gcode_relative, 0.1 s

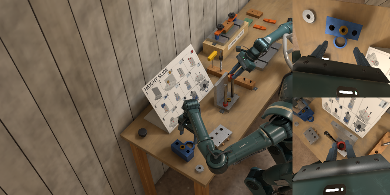R 431 -42 193, 43 53 -74, 78 -63 0, 27. L 450 359 83, 2 17 -98, 99 -14 0, 82. Base. Camera -235 1193 1531, 52 -46 -72, -77 -62 -15

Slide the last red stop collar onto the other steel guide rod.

T1 G91 G1 X0.0 Y0.0 Z-14.0 A0.0 B0.0 C0.0 S0.0
